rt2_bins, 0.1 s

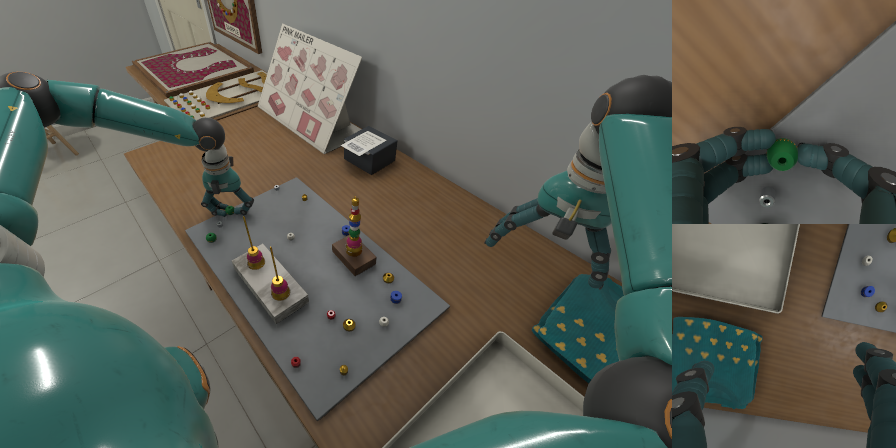R 595 -343 224, 0 1 -100, 0 100 1, 126, tips 0 -75 146, 12 74 147, -12 74 147. L 511 332 7, 0 1 -100, 50 -87 -1, 16, tips 0 18 128, 12 -15 130, -12 -15 130. Base. Camera 135 -301 642, 56 43 -71, 59 -80 -2

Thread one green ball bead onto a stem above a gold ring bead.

0 128 128 128 128 128 128 0 128 128 128 128 128 128 128 128 128 128 127 133 128 128 128 231 128 128 128 128 128 128 128 128 128 128 128 128
